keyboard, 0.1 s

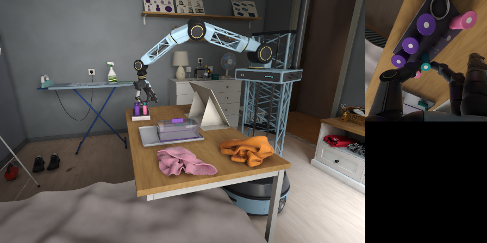R -295 343 1556, 2 100 2, 65 -3 76, 19, tips 0 -23 175, 30 108 170, 0 19 177, -30 95 176. Base. Camera 1223, 0 30 95, 100 0 0

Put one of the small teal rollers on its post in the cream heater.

> f4 s1 x15
